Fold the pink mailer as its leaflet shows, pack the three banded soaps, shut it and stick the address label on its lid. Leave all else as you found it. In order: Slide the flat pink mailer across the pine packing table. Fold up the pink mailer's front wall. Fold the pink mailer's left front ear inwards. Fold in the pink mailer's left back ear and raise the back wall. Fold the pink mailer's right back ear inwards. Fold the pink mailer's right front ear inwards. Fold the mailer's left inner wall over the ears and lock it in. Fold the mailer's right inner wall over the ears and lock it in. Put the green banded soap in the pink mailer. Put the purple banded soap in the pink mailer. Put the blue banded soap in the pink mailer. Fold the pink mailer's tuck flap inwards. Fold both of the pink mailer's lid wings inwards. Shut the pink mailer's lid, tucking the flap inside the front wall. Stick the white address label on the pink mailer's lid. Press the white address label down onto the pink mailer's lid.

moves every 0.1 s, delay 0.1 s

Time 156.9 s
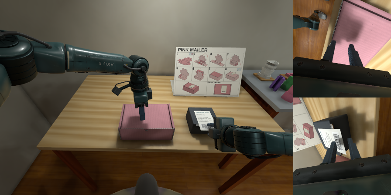C540 R570613334504572569496569428030e628543267 L494602341507599485484516597029e432525309 E500540

R500491505501500500488 L493499510495482494500
R501489503 L493499510495483495500
R501491502500500500490 L493499509494483495500
R500495502 L492499510494483494500
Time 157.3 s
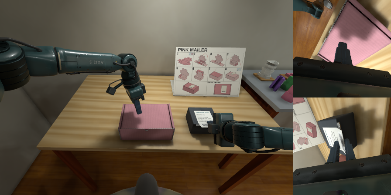C540 R570610337504571570496571429015e628542267 L491601346520596480462526589000e427528309 E500540

R500497501500500500493 L492498510494483494500e488503497
R500498500 L492499510495483494500
L493498509495482495500
R500500500 L493499509494482495500
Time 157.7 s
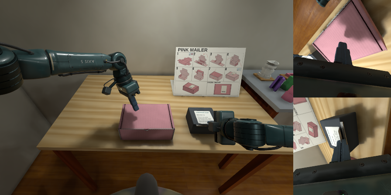C540 R570608338504571570496571429000e628541267 L487601350534592479442538572000e420531307 E500540

R500499501 L493498510494483494500
R500493503 L493499510494483494500
R500486505 L493499510495483494500
R501482507 L493499509495483494500
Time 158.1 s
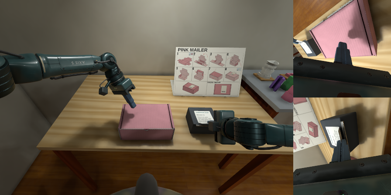C540 R570607338504571570496570429000e628541266 L485600353545587481431547555000e416533306 E500540

R501482506 L492499509494483495500
R500480505e501489498 L492499509494483495500
R499476504 L493499510494483494500
R497467503 L493499510495483494500
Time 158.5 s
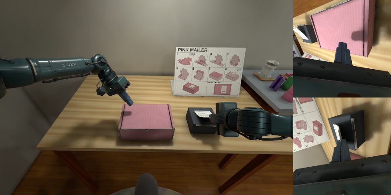C540 R570599340504571570496571429000e629538266 L482600357556582487424557532000e411535304 E500540

R492462503500500499500 L493499510495482494500
R476469506500499499500 L493498509494483495500
R459483509500498500500e477485539 L493499508494484495500
R450493511500498500500e468486548 L495500506497490497500
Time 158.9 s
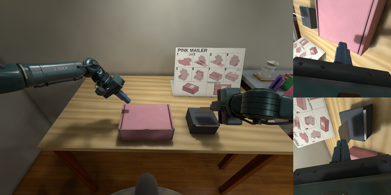C540 R565586342504571571497571429000e627533269 L479600361565576496424565508000e406537302 E500540

R448497511e463490549 L498500502
R447498510500498500500e458492546
R447500510e458495541
R448499510501498500500e455496536
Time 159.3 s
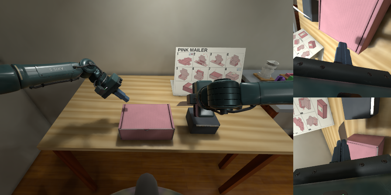C540 R544583347502571570498570429000e612528288 L477599363567574500426567500000e404537301 E500540

R447500509e455497532
R447503507500498500500
R449506505
R455507502
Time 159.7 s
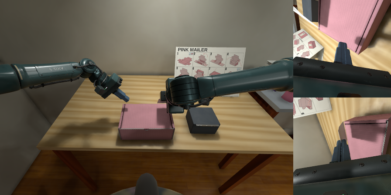C540 R521583351501571571500571429000e592527302 L478599363567574500426567500000e404537301 E500540

R465507500
R480504500
hold
R500500500
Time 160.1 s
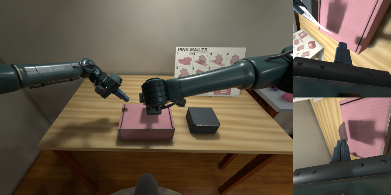C540 R507586351500571570500570429000e578529308 L478599363567574500426567500000e405537301 E500540

hold
hold
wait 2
R501499500
hold
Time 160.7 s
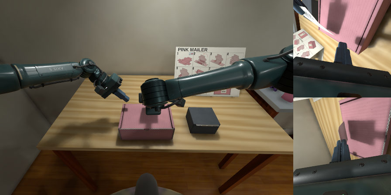C540 R506586351500571570500570429000e578529308 L478599363567574500426567500000e404537301 E500540

hold
hold
R500505498
R499510495
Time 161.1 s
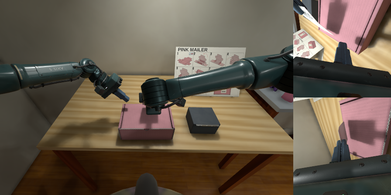C540 R507586351500571571500571429000e578529308 L478599363567574500426567500000e404537301 E500540

R499513494
R499511494
R500511492
R500511490 L501500500
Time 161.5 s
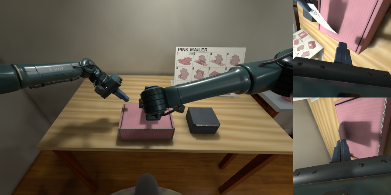C540 R506590349500571571500571429000e578531309 L477599363567574500426567500000e404537301 E500540

R500512491 L505500500
R500513492 L512501500
R500514494 L521502499
R500515495 L529504499e516497507
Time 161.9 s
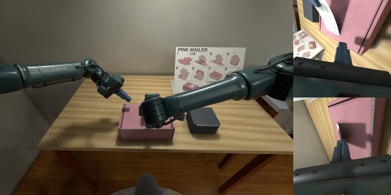C540 R506596345500571570500570429000e577534309 L481599363567574500426567500000e406537302 E500540

R500513497e497506501 L533504498
R500512497e498504501 L533505498
R500510498e498505501 L529505499
R500511498e499507501 L524508500
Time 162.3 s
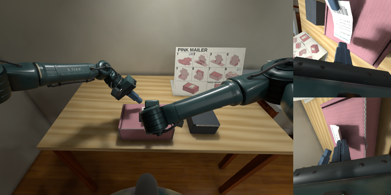C540 R506602344500571571500571429000e576538309 L494601362567574500426567500000e413536305 E500540

R500510499e500505501 L517511500
R500509499e499503501 L512515499
R500505500 L507516500
L505517500500500499500
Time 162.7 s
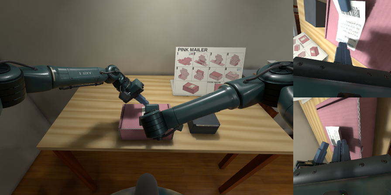C540 R506605343500571570500570429000e575540310 L501606362567575500425567500000e419539308 E500540

L503513501
L501508500
L500505500
L500507500
